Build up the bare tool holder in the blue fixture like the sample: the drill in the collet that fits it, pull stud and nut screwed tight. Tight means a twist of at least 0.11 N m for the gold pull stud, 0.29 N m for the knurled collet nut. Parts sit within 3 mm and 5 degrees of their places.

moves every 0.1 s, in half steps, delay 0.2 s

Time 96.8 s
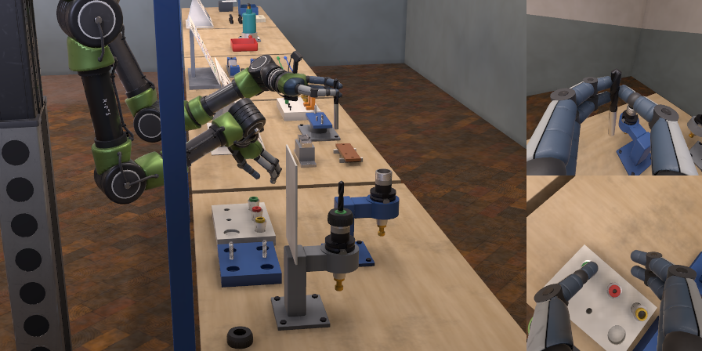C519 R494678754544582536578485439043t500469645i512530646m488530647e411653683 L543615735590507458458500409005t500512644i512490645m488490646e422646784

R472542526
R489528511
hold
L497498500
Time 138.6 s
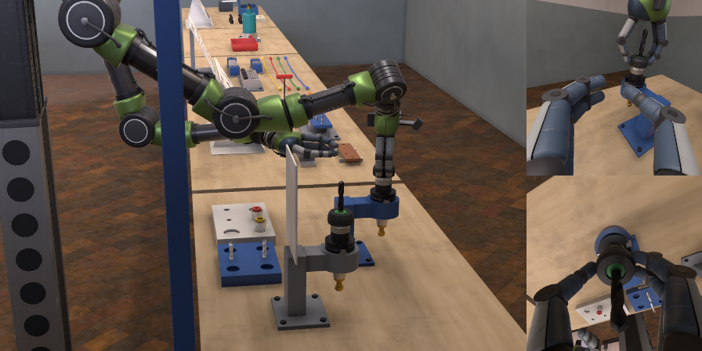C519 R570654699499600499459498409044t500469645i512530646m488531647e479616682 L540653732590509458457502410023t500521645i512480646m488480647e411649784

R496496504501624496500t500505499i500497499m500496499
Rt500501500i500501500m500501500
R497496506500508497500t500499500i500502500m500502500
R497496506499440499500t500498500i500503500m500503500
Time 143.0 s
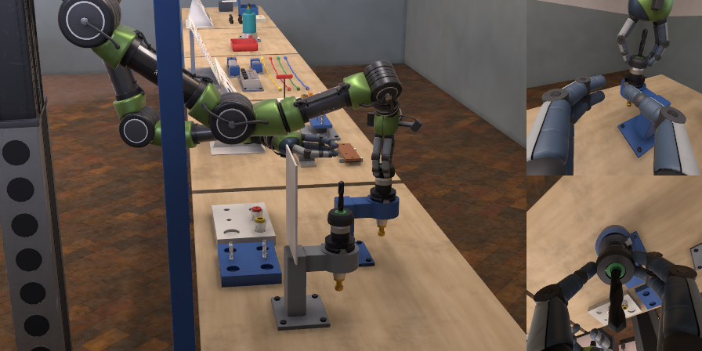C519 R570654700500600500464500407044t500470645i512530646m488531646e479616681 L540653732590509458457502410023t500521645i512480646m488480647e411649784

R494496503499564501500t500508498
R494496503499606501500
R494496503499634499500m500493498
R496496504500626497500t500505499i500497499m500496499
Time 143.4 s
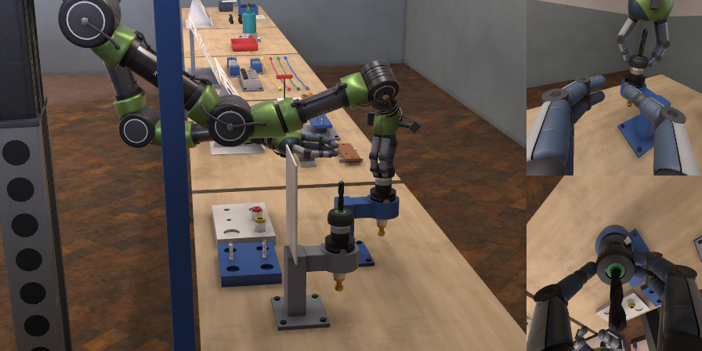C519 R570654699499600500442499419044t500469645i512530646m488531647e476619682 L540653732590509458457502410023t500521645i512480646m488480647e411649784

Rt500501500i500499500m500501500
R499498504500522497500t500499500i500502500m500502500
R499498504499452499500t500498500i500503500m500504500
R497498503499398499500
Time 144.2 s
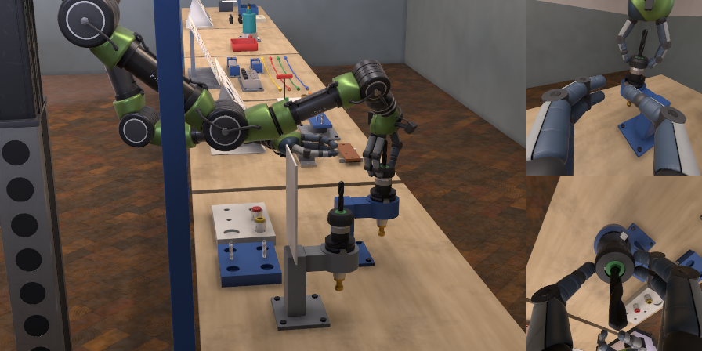C519 R570654700499600498450498414050t500466645i512533646m488534646e477618682 L540653732590509458457502410023t500521645i512480646m488480647e411649784

R497494503504350501500i500501500
R497494503504370501500t500504500i500496500m500495500
R496494504504412501500
R493494504503472500500t500501500i500499500m500499500
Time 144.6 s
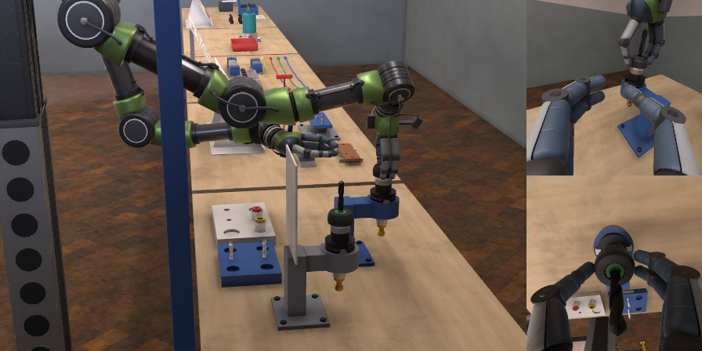C519 R570654700500600499534499406048t500467645i512532646m488532646e488602681 L540653732590509458457502410023t500521645i512480646m488480647e411649784

R493496501501544499500t500507499i500495499m500495499
R494496500500598500500t500514497i500490498m500489498
R496498501500632500500t500518495i500487497m500485497
R496498501500646500500t500516495i500489497m500487497
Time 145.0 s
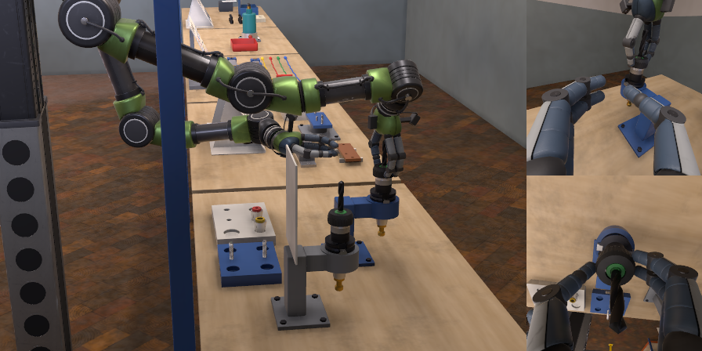C519 R570654700500600499514499401044t500469645i512530646m488531646e487603681 L540653732590509458457502410023t500521645i512480646m488480647e411649784

R496496501501652499500t500516496i500488498m500486497
R494496503503654497500t500514497i500489498m500487498
R494496503503654497500t500513497i500490498m500488498
R496496504501636496500t500508499i500494499m500493499
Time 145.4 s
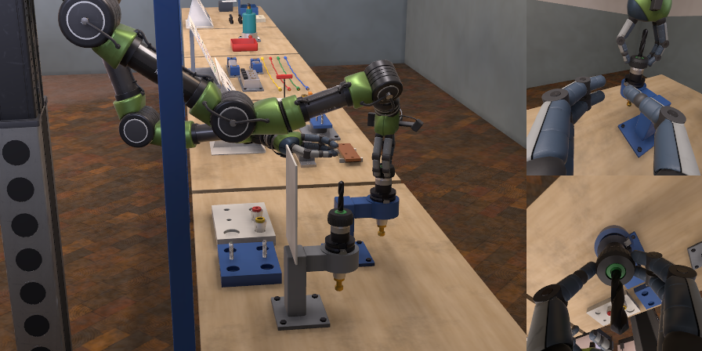C519 R570654699499600499438498422044t500469645i512529646m488531646e477618682 L540653732590509458457502410023t500521645i512480646m488480647e411649784

R497496506501592496500t500502500i500499500m500499500
R496496507500530497500t500499500i500502500m500502500
R496498507500458497500t500498500i500503500m500503500
R497498506500404500500
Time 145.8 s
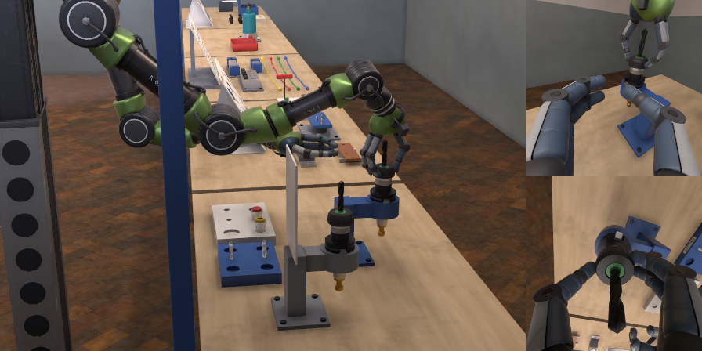C519 R570654699499600500409500458046t500468645i512530646m488532647e472624685 L540653732590509458457502410023t500521645i512480646m488480647e411649784

R499498501500370500500m500501500
R499498501501354499500
R499496501501350499500
R497496503504348499500i500501500
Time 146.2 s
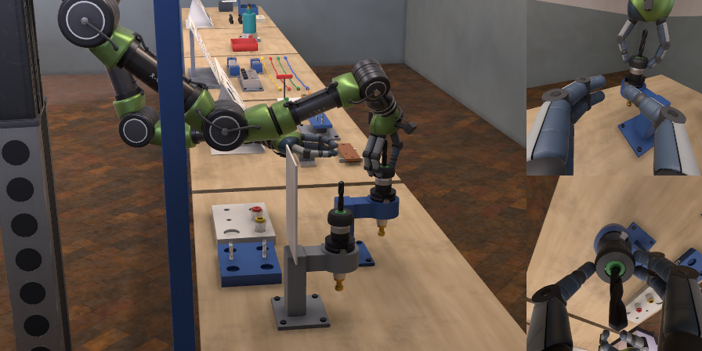C519 R570654700499600498448498415050t500466645i512533646m488533647e477619682 L540653732590509458457502410023t500521645i512480646m488480647e411649784

R497494503503350500500
R497494503504366501500t500501500i500499500m500499500
R496494504504408501500t500508499i500494499m500494499
R494494503503466500500t500518495i500486497m500486497
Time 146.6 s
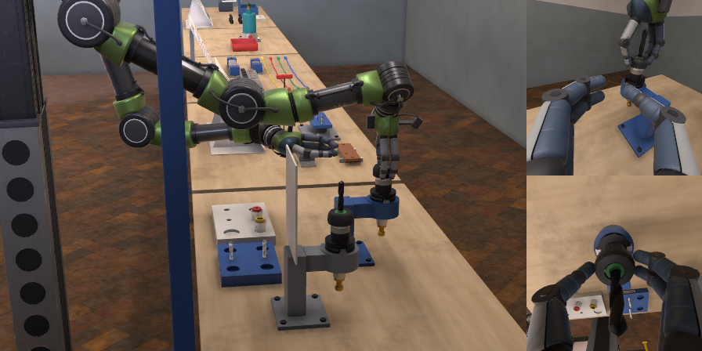C519 R570654700500600499533499406049t500467645i512533646m488533647e488602681 L540653732590509458457502410023t500521645i512480646m488480647e411649784

R493496501500536500500t500524492i500481495m500481495
R494496500500590500500t500517495i500487497m500485496
R494496500500626500500t500516496m500484497
R494494500501644499500t500514497i500489498m500486497
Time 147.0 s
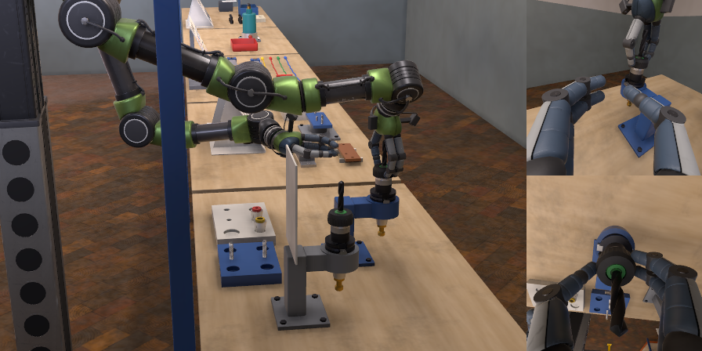C519 R570654700500600499525499403043t500470644i512529646m488532646e488603681 L540653732590509458457502410023t500521645i512480646m488480647e411649784

R494494500501650499500t500513497
R494496503503654497500t500513497i500490498m500488497
R494496503503654497500t500512497i500491498m500489498
R496494504501644496500t500509498i500494499m500492499
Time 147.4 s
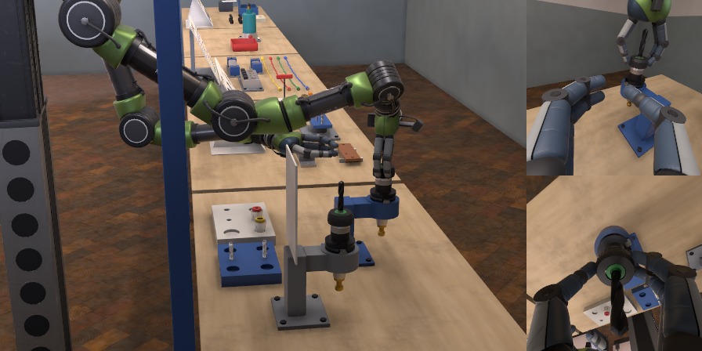C519 R571654699499600499441498419044t500469645i512529646m488531646e478618682 L540653732590509458457502410023t500521645i512480646m488480647e411649784

R494494506501602496500t500503500i500498500m500498500
R496496507501546496500t500499500i500501500m500501500
R496496507500472497500t500498500i500502500m500502500
R497496506500412500500i500502500m500503500
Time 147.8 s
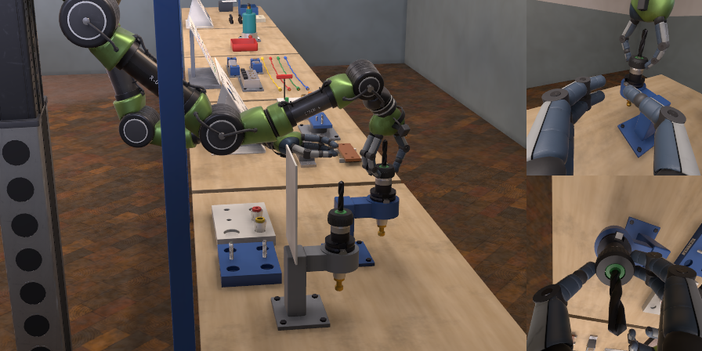C519 R570654699500600500410500457047t500467645i512530646m488532647e472624685 L540653732590509458457502410023t500521645i512480646m488480647e411649784

R499498504500374500500m500502500
R500498503501356499500m500501500
R499498501501350499500
R499496501504348499500
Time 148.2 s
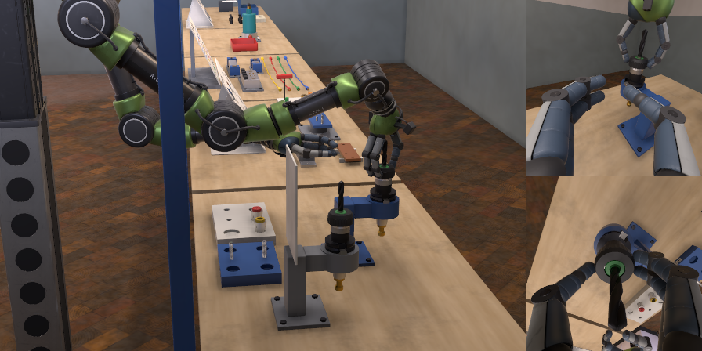C519 R570654700499600498453498411050t500466645i512532646m488534647e476619682 L540653732590509458457502410023t500521645i512480646m488480647e411649784

R497494503503350500500
R497494503504360501500t500503501i500497500m500496500
R496492504504400501500t500505500i500496500
R493494504504452501500t500516497i500488498m500488498
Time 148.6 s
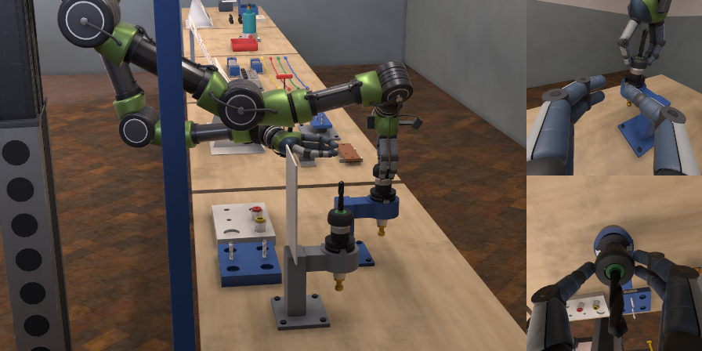C519 R570654700500600498522498403049t500466645i512532646m488533647e487603681 L540653732590509458457502410023t500521645i512480646m488480647e411649784

R493494501503522500500t500524492i500482495m500481495
R494496500500580500500t500519494i500485496m500483496
R494496500500620500500t500516496i500486497m500485497
R494496500500642500500t500513497i500489498m500487498
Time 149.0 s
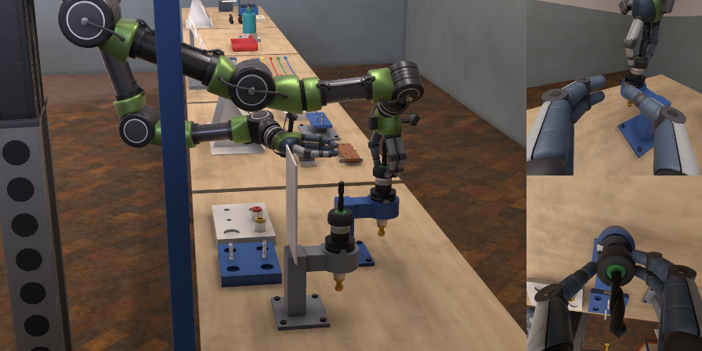C519 R570654700500600500528500404043t500470645i512529646m488532646e488601681 L540653732590509458457502410023t500521645i512480646m488480647e411649784

R494496500501650499500t500511497i500490498m500489498
R494496503501654499500t500510498i500491498m500490498
R494496503503654497500t500509498i500492499
R494494506501650496500i500493499m500491498
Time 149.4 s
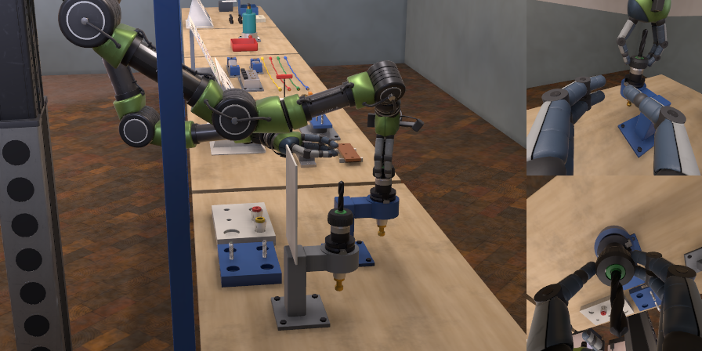C519 R570654699498600499445498417044t500469645i512529646m488531647e478617682 L540653732590509458457502410023t500521645i512480646m488480647e411649784

R496494507501614496500m500492498
Ri500494499
hold
R497494506500512497500
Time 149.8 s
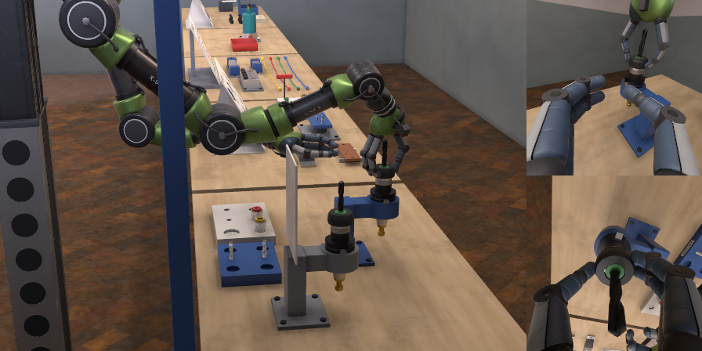C519 R570654699499600500408499460044t500469645i512529647m488531647e472624685 L540653732590509458457502410023t500521645i512480646m488480647e411649784

hold
hold
hold
R497498503500500500500
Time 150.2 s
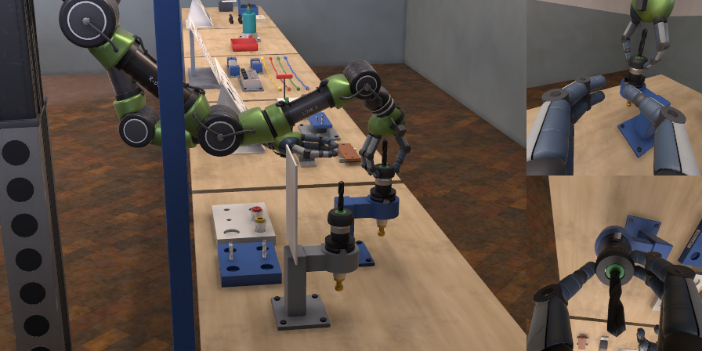C519 R570654699500600500407500463044t500469645i512529647m488531647e471624685 L540653732590509458457502410023t500521645i512480646m488480647e411649784

hold
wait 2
R497496506t500508499m500493499
R497494508501490499500t500504500i500497500m500497500
R497494508501452499500t500499500i500501500m500501500
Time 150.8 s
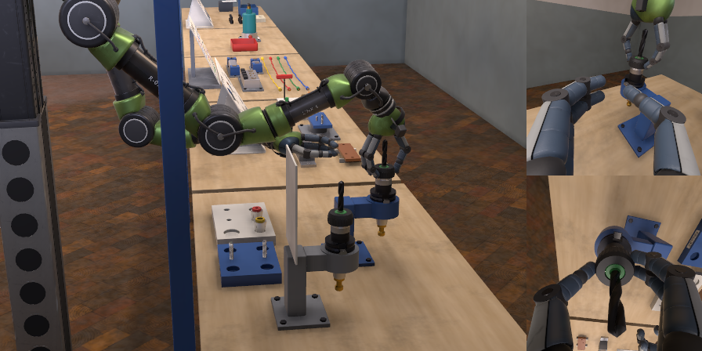C519 R570654699499600499407499462044t500469645i512529647m488531647e472624685 L540653732590509458457502410023t500521645i512480646m488480647e411649784

R497494508501408499500t500498500i500502500m500502500
R496496507501374499500t500497500i500502500m500503500
R499496504501356499500m500502500
R499496501503350500500i500501500
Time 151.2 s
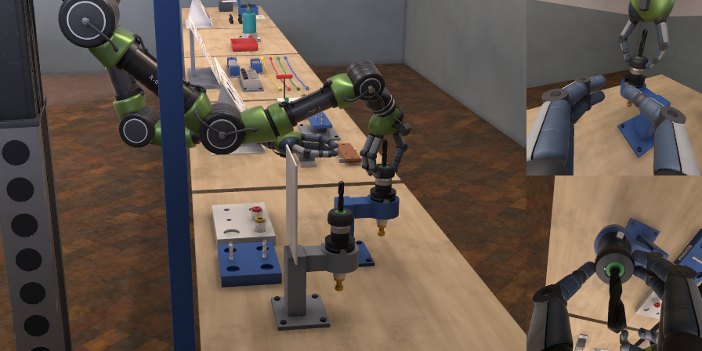C519 R570654700499600499435498424050t500466645i512532647m488533647e474622683 L540653732590509458457502410023t500521645i512480646m488480647e411649784

R500496503503348500500t500500499
R497494503503350500500
R497494503503358500500t500503500i500496499m500496500
R496494504504396501500m500497499
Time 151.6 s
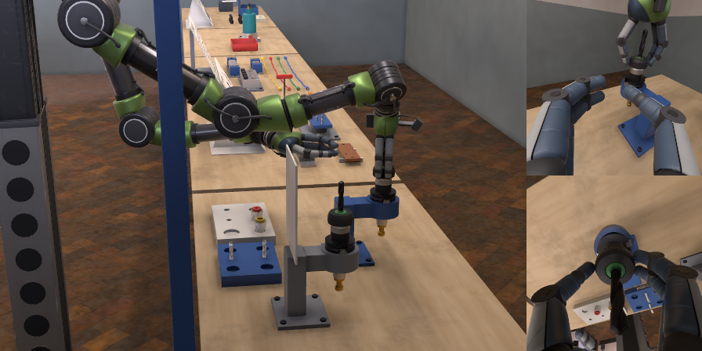C519 R570654700500600498511498401051t500466645i512533647m488534647e484609681 L540653732590509458457502410023t500521645i512480646m488480647e411649784

R493494504504444501500t500511498i500490498m500491498
R494496503503514500500t500519495i500485497m500485497
R496496501500574500500t500517495m500486497
R496496501500618500500t500516496m500485497
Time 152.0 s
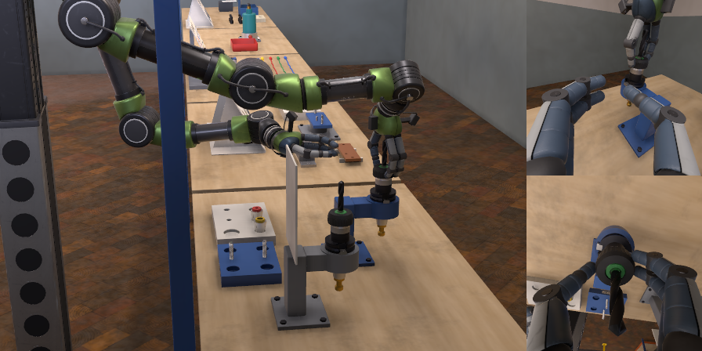C519 R570654700500600499536500407044t500470645i512529646m488531646e490597682 L540653732590509458457502410023t500521645i512480646m488480647e411649784

R494496503501640499500t500514497i500488498m500487498
R494496503501648499500t500512498i500489498m500488498
R494496503501652499500t500511498i500490498m500489498
R496496504503654497500t500510498i500491498m500490498
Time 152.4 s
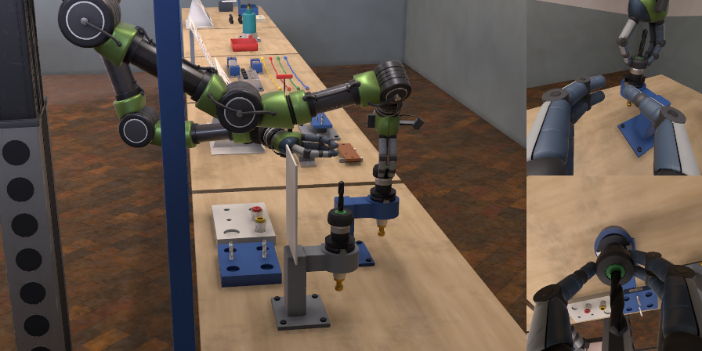C519 R570654699499600498464498407044t500469645i512529647m488531647e481614681 L540653732590509458457502410023t500521645i512480646m488480647e411649784

R496496504501650496500t500509498i500493498m500492498
R496496507501614496500t500504499i500497499m500497499
R496496507501564496500t500499500i500501500m500501500
R497496508500492497500t500498500i500502500m500502500
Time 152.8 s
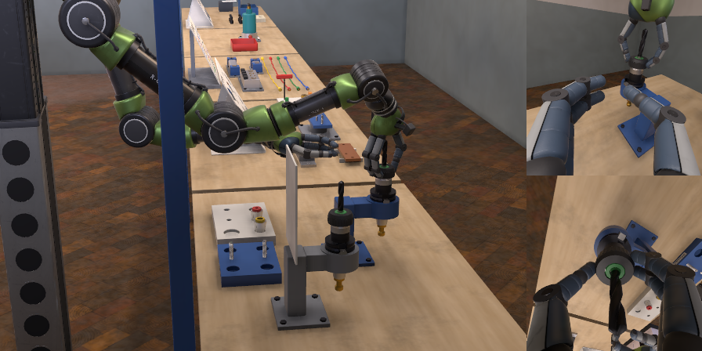C519 R570654699499600500413499450045t500468645i512529647m488531647e473623684 L540653732590509458457502410023t500521645i512480646m488480647e411649784

R497496506499428499500t500497500i500502500m500503500
R497498503499382499500t500498500i500501500
R500498500500360500500t500499500m500501500
R500498500501350499500
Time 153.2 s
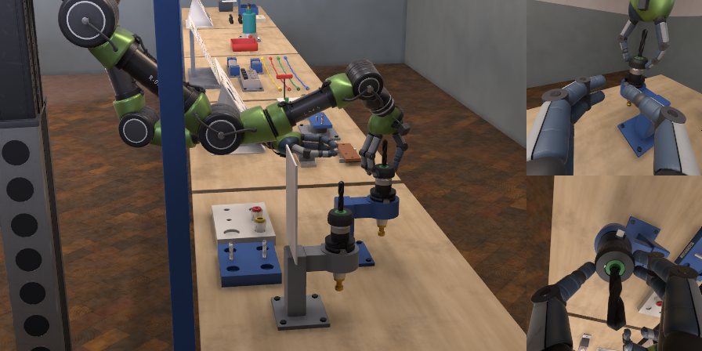C519 R570654700499600499432499427051t500466645i512533647m488534646e474622684 L540653732590509458457502410023t500521645i512480646m488480647e411649784

R499496501503348500500
R497494503503350500500i500501500
R497494503503354500500t500501501i500498500m500498500
R496494504504386501500t500501500
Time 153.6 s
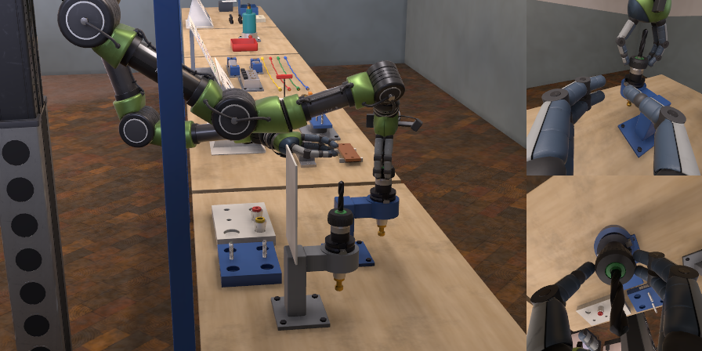C519 R570654700500600498497498400051t500466645i512533647m488534646e483610681 L540653732590509458457502410023t500521645i512480646m488480647e411649784

R493494504504432501500t500510498i500491498m500492499
R494494503503502500500t500520495i500484496m500485497
R496496501500564500500t500522493i500482495m500482495
R496496501500610500500t500518495i500484496m500484496
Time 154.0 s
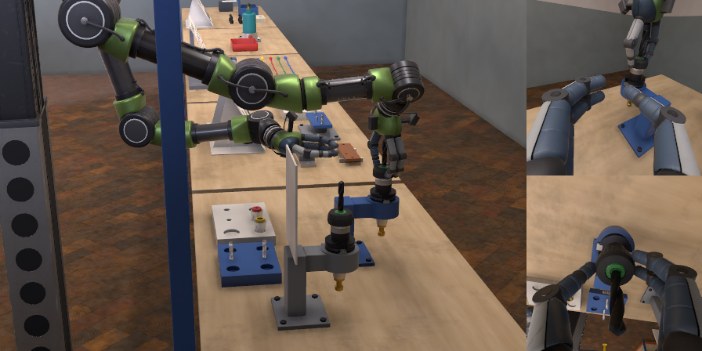C519 R570654700500600500541500409044t500470645i512530646m488532646e490597682 L540653732590509458457502410023t500521645i512480646m488480647e411649784

R496496501500636500500t500517496i500486497
R496496501501648499500t500515496i500487497m500486497
R494496503501652499500t500513497i500488498m500487498
R494496503503652497500t500512498i500489498m500488498
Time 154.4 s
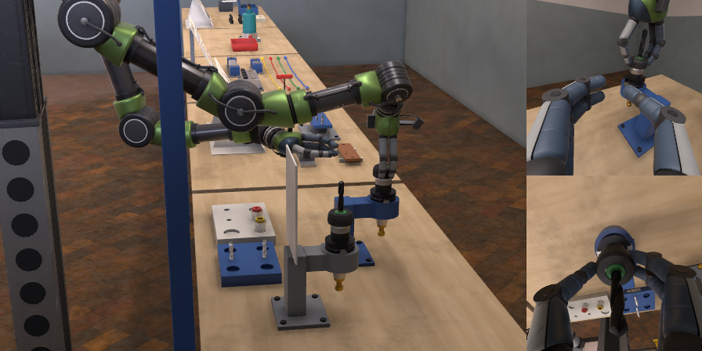C519 R570654700499600499468498405043t500470644i512529646m488531646e481613681 L540653732590509458457502410023t500521645i512480646m488480647e411649784

R496496504500652497500t500511498i500490498m500489498
R497496506501622496500t500506499i500495499m500495499
R497496506t500501500i500501500m500501500
R496496507500506497500t500499500i500502500m500502500
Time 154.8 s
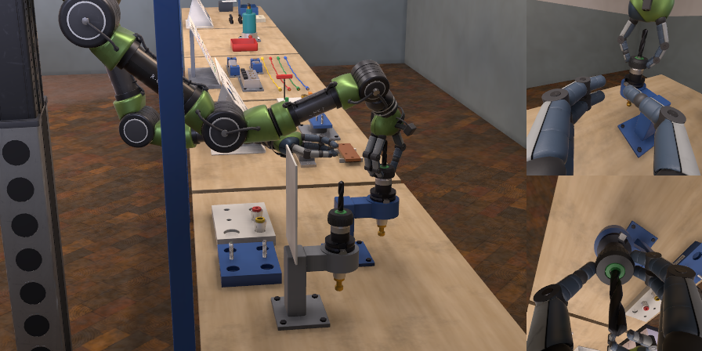C519 R570654699499600500412499453045t500469645i512529647m488531647e473623684 L540653732590509458457502410023t500521645i512480646m488480647e411649784

R497498506499440499500t500498500i500502500m500503500
R497498503497390500500
R499498501500364500500m500501500
R499498501501352499500
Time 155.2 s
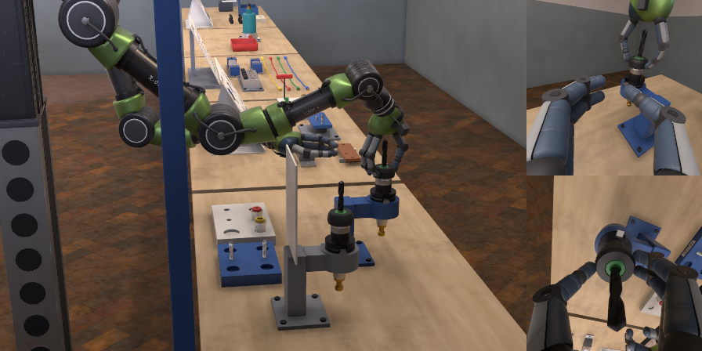C519 R570654700499600499423499436049t500467645i512533647m488534647e474622684 L540653732590509458457502410023t500521645i512480646m488480647e411649784

R499496501503348500500
R497496503503350500500
R497494503503354500500t500499500i500501500
R494494503504378501500t500500501i500499500
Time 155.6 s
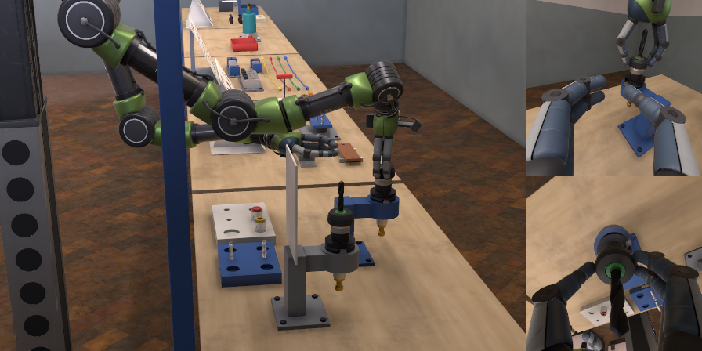C519 R570654700500600498503498400050t500467645i512533647m488534647e483611681 L540653732590509458457502410023t500521645i512480646m488480647e411649784

R493494504504420501500t500509499i500492499m500493499
R494494503503482500500t500520495i500484497m500485497
R496496501500548500500t500527490i500479494m500479494
R497496500500600500500t500519494i500484496m500483496
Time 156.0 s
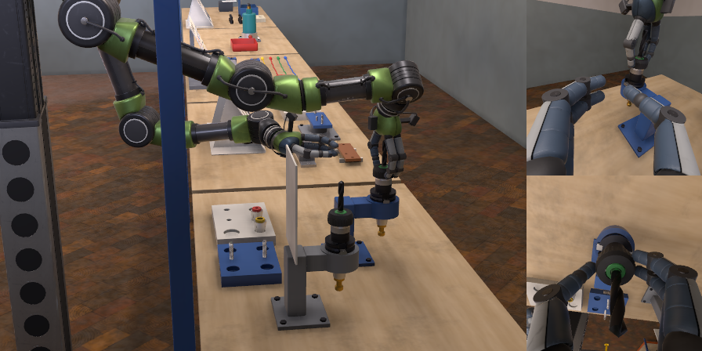C519 R570654700500600500540500408043t500470645i512530647m488532646e490597682 L540653732590509458457502410023t500521645i512480646m488480647e411649784

R497496500500630500500t500516496i500486497m500486498
R496494501501644499500t500513497i500488498m500488498
R496496501501650499500t500512497i500490498m500489498
R494496503503652497500t500510498i500491498m500491498
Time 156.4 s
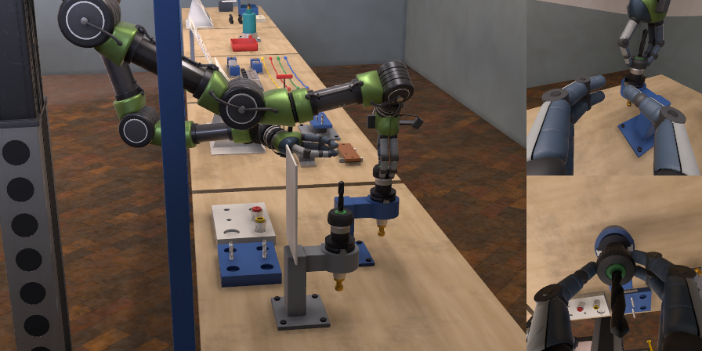C519 R570654700499600498474498403043t500470645i512529647m488531647e482612681 L540653732590509458457502410023t500521645i512480646m488480647e411649784

R494496503503654497500t500509498i500492498
R496494504501636496500m500492498
R497494506501594496500t500509499i500493499m500493499
hold
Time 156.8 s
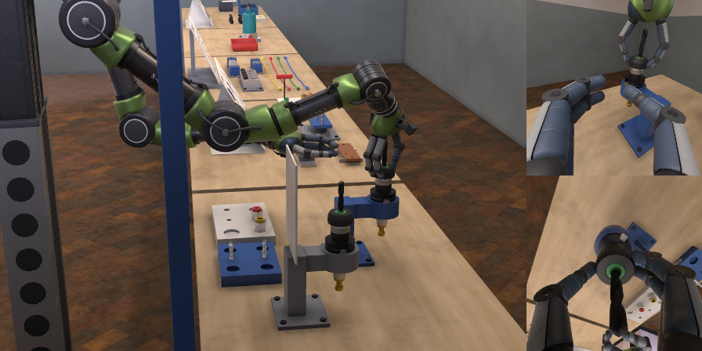C519 R570654699499600500417499444044t500469645i512529647m488531646e473623684 L540653732590509458457502410023t500521645i512480646m488480647e411649784

Rt500509498
R497496506t500508498
Rt500507499i500494499m500494499
Rt500506499
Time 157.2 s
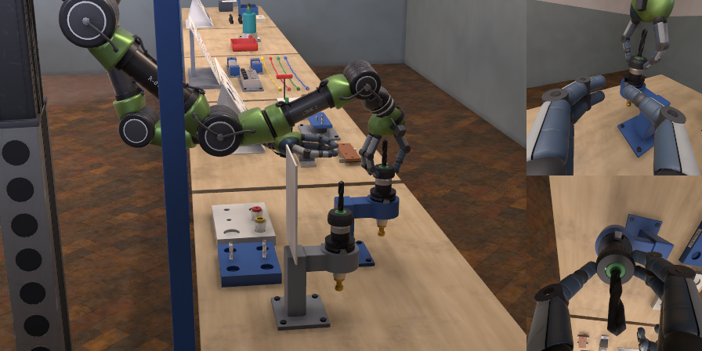C519 R570654699500600501407500463044t500469645i512530647m488531647e471624685 L540653732590509458457502410023t500521645i512480646m488480647e411649784

R497498503
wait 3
R497498506500498500500t500504499i500496499m500496499
R496498507500488500500t500501500i500499500m500499500
R496498507499450501500t500499500i500501500m500501500
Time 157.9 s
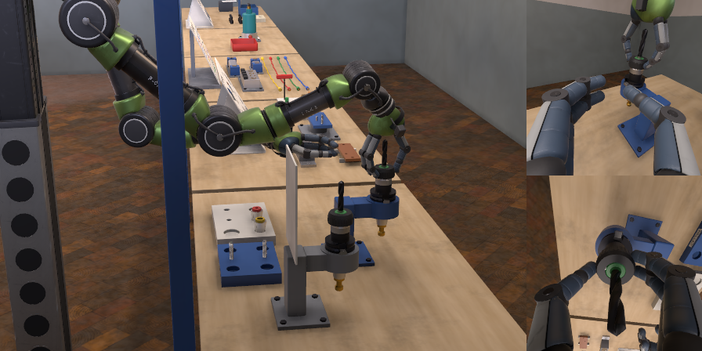C519 R570654699500600500407500463045t500469646i512530647m488532647e471625685 L540653732590509458457502410023t500521645i512480646m488480647e411649784

R496498507499406501500t500498500i500502500m500502500
R497498506500372500500t500497500i500503500m500504500
R499498501501356499500m500503500
R499496501501350499500m500501500
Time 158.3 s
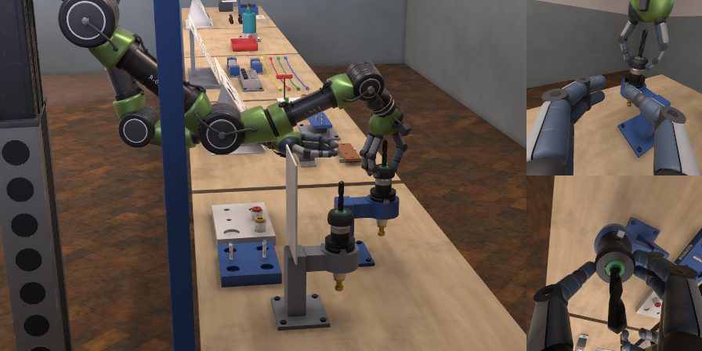C519 R570654700499600499428498431050t500467646i512533647m488533647e474622683 L540653733590509458457502410023t500521645i512480646m488480647e411649784

R499496501503348500500
R497494503503352500500t500499500
R497494503504358501500t500503500i500497500m500497500
R494494503504394501500t500504500i500495500m500495500
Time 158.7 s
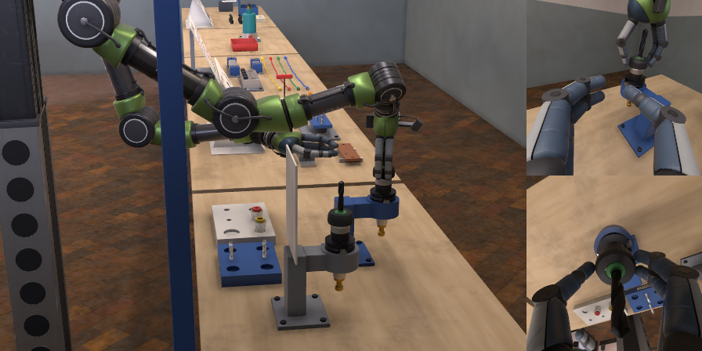C519 R570655700500600498501498400052t500465646i512534647m488535647e484609681 L540653732590509458457502410023t500521645i512480646m488480647e411649784

R493494504504442501500m500495500
R493496501503510500500t500504499i500497499m500497499
R496496501500570500500t500510497i500493498m500492498
R496498501500614500500t500513496i500490497m500490497
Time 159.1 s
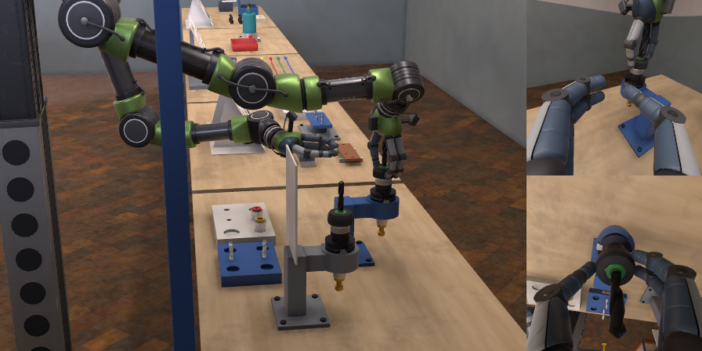C519 R570654700500600500540500409046t500468646i512531647m488532647e490597681 L540653732590509458457502410023t500521645i512480646m488480647e411649784

R496496501500638500500t500511497i500492498m500491498
R496496501501648499500t500512497i500490498m500490498
R496496504501650499500i500491498
R496494504503620497500
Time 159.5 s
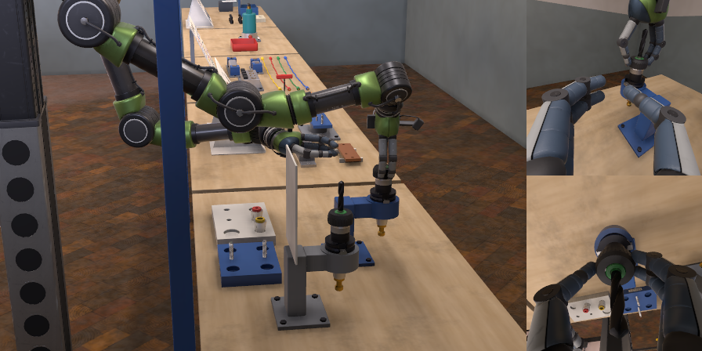C519 R570654700499600499466499406044t500470645i512530646m488531646e481613681 L540653732590509458457502410023t500521645i512480646m488480647e411649784

R496494504501574496500t500511498
hold
Rm500491499
hold
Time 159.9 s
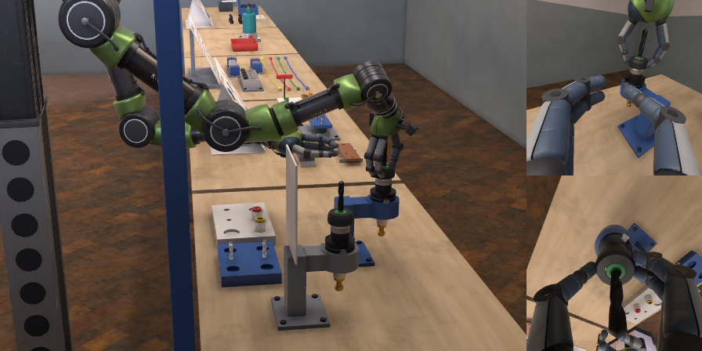C519 R570654699500600500431500428044t500469645i512530646m488531646e474621683 L540653732590509458457502410023t500521645i512480646m488480647e411649784

Rt500510498i500492499
R497496506500502500500
R496496504500534500500t500517495i500487497m500486497
R496496504500576500500t500521494i500483496m500483496
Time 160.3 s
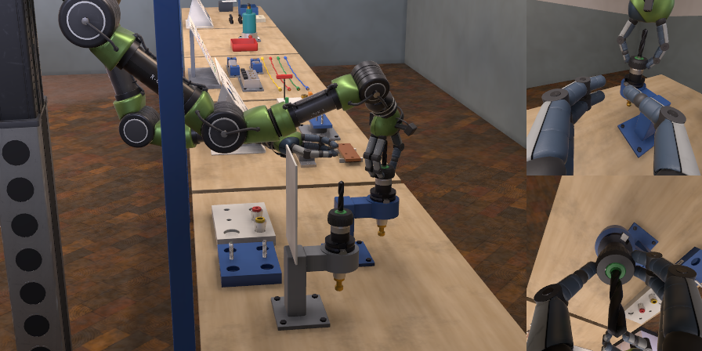C519 R570654699500600500429500430044t500470645i512530647m488531647e474622683 L540653732590509458457502410023t500521645i512480646m488480647e411649784

R496496504499584499500t500520494
R497496506499562499500t500520494
Ri500484496
Rt500519494m500484496
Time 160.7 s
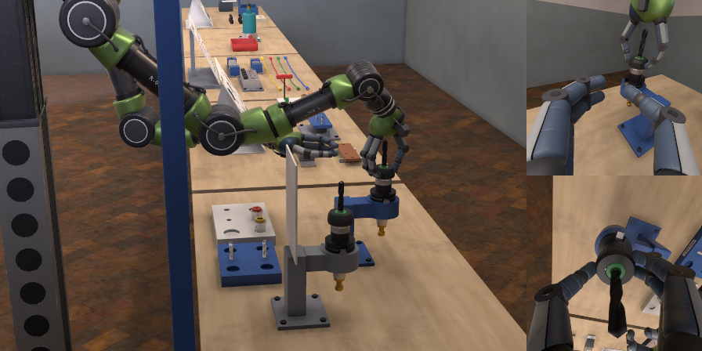C519 R570654699500600500409500459043t500470645i512529647m488531646e472624685 L540653732590509458457502410023t500521645i512480646m488480647e411649784

hold
hold
R497498503
hold
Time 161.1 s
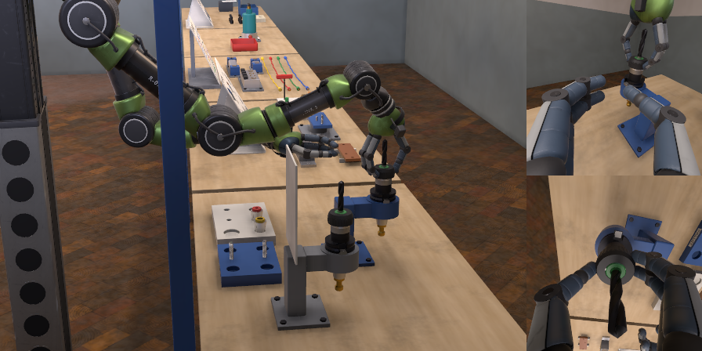C519 R570654699500600500407500464043t500470645i512529647m488531646e471624686 L540653732590509458457502410023t500521645i512480646m488480647e411649784

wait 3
R497496503t500509498i500492498m500492498
R496496504500498500500t500499500i500499500m500499500
R497496506500496500500t500499500i500501500m500501500
R497496506500490500500t500498500i500503500m500503500
R499496504500460500500t500497500i500504500m500504500
R497498503500424500500
R497498500500396500500m500501500
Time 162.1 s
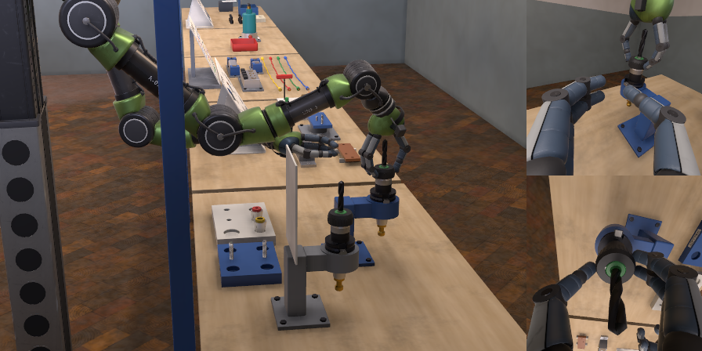C519 R570654700499600500409499458049t500467645i512533647m488534647e472624685 L540653732590509458457502410023t500521645i512480646m488480647e411649784

R497498500501384499500i500501500
R497496500501378499500t500499500
R499496501503378500500
R497496503503376500500
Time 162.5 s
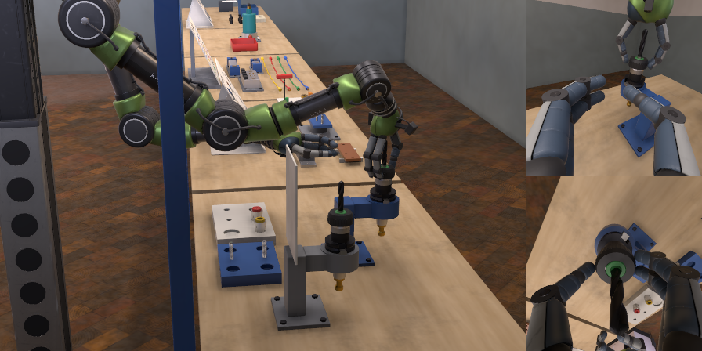C519 R570654700500600499455499411053t500465645i512535647m488535647e477619682 L540653732590509458457502410023t500521645i512480646m488480647e411649784

R497496503503384500500t500504501i500496500m500496500
R497494503503416500500i500495500m500495500
Rt500504500i500495500m500495500
R496496501t500501500i500499500m500499500
